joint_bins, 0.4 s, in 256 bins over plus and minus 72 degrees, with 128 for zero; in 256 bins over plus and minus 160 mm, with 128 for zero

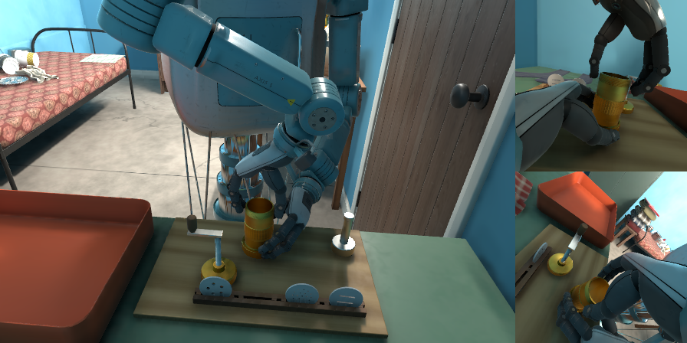R joints 91 8 -116 83 103 -91 -155, 399 -97 107, 7 8 -99, -67 -74 -10, 60, tips 15 9 125, 21 84 125, 4 84 125. L joints 8 9 -44 84 57 -10 10, 395 -91 28, 3 -85 -53, -97 9 -21, 59, tips 19 -15 125, 21 -91 125, 4 -85 127. Torso joints 339. Base. Camera 881 -296 490, -80 32 -51, 35 93 3

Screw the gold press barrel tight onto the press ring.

128 129 129 127 129 128 131 99 129 143 126 128 118 127 128 122 127 128 128 128 128 128 128 128 116 128 128 128 128 128 128 128 128 128 128 128 128 128
